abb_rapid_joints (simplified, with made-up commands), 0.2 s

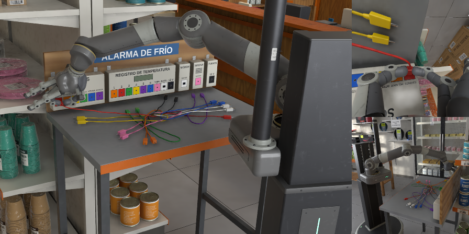R joints -40 66 38 54 -74 52 -38, 584 700 55, 41 34 -84, -37 91 18, 8, tips 0 -18 157, 30 125 156, 0 13 159, -30 126 156. Torso joints 728. Camera -1175 637 687, 91 -20 -36, -20 -98 4
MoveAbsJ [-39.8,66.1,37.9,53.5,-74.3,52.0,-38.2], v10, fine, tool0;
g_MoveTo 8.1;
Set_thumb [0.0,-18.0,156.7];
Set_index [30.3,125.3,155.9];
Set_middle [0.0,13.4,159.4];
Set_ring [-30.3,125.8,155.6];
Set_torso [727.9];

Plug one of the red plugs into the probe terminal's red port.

MoveAbsJ [-40.4,68.0,38.1,49.3,-73.8,53.1,-41.3], v100, fine, tool0;
g_MoveTo 0.0;
Set_thumb [0.0,1.8,143.7];
Set_index [30.3,125.5,155.7];
Set_middle [0.0,-18.8,135.0];
Set_ring [-30.3,126.1,155.3];
